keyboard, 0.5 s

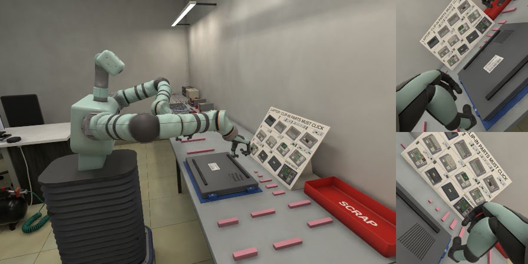R 170 390 810, 5 100 1, 97 -5 25, 15, tips 14 20 91, 14 59 92, 5 37 62. L -81 389 1019, 5 100 1, -97 5 -23, 15, tips 14 -20 90, 14 -59 92, 5 -37 62. Base. Camera 534, -1 32 95, 100 3 0

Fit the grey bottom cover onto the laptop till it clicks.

esc
